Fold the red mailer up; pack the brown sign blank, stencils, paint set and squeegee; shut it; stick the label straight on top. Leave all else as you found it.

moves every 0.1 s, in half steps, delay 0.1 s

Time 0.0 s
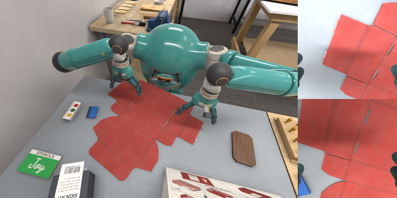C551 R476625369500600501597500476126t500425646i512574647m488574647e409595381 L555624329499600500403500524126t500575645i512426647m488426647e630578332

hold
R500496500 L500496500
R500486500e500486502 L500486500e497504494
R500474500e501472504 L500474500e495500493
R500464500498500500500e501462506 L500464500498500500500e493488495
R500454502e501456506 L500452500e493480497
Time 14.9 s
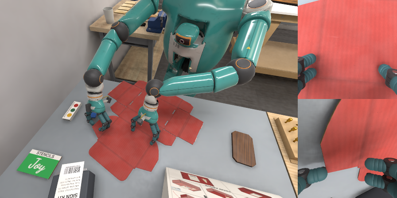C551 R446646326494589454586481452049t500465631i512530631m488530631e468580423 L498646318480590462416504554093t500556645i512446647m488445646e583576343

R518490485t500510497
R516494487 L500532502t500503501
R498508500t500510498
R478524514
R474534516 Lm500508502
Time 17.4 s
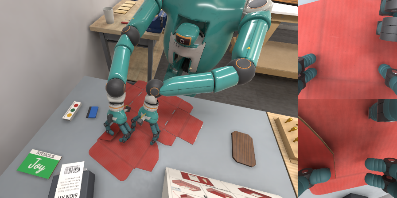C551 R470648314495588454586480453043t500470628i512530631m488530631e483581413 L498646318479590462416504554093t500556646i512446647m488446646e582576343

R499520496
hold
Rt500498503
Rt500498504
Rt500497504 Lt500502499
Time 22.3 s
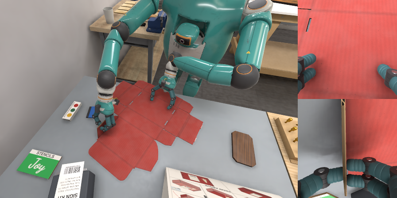C551 R453645324482588456585491448000t500490628i512505630m488504630e468580423 L521646365473582450416505553092t500554645i512446647m488444646e588580342

R501496504 Lt500502501
R501480508
R505458515 Lt500503501m500504501
R510436523 Lt500503501
R517426532502500500500
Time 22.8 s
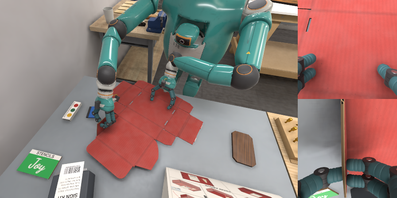C551 R454637327482588456585491448000t500490629i512505631m488504630e463577427 L521646365473582450416504554092t500554645i512446647m488445646e588580342

R525424540508500497500e462458529 L504522497t500503501m500504501
R531426550513500492500 Lm500504502
R534432557516500489500 Lt500503501
R539440564520500487500
R542452570522502486500t500513490m500490495 Lm500504501
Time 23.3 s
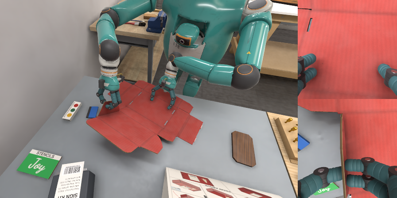C551 R462620339487592464585491448000t500489630i512503630m488505629e456569432 L521646365473582450416505554093t500555646i512446647m488446647e588580342

R545464574518500485500 Lt500503500
R547474577513498484500
R550488579510500484500
R550500581502500488500
R547510577495498493500e474510561
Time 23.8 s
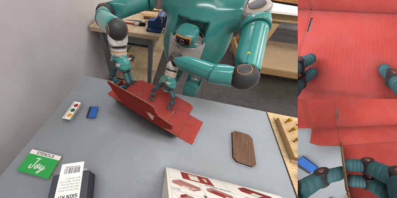C551 R478612362500596473584485448000t500489630i512503630m488506630e448567445 L522646365473582450416505554093t500556646i512446647m488447647e588580342

R542518568489498498500 Lm500502500
R534524559486500500500 Lt500502499
R529526550480500503500
R524528545477500506500 L502524500
R523532541477500506500 L502524500
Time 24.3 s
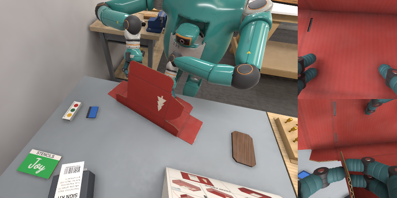C551 R487616375497591458586481452000t500489630i512504631m488507630e444570457 L522646365473582450416505554093t500556645i512446647m488446646e588580342

R521536539475498508500 Lm500502501
R520540537475498508500 Lt500501501
R515532528483498505500
R504518513492500499500
R493502497503502495500 Lm500502501
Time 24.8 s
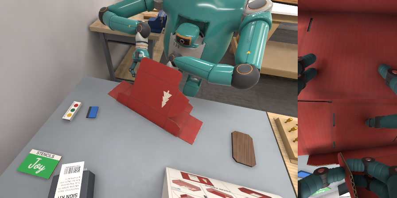C551 R493623384492580440589479459000t500489629i512505631m488508630e443579469 L521646365473582450416505554093t500556645i512446647m488446646e588580342

R485490484513502492500
R480482475518504489500
R477480473520504488500
R477480471523502490500
R477482469522502488500
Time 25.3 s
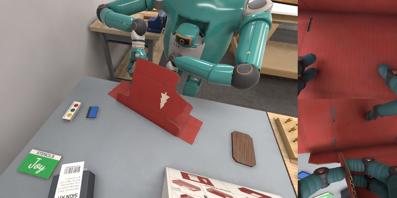C551 R489618378496588453587480454000t500489629i512504631m488507630e443573462 L521646365473582450416505554093t500555645i512446647m488446647e588580342

R475484470520504488500
R477486469521504490500
R471486460519502493500
R460484442519502495500 Lt500501501
R450486429516504497500
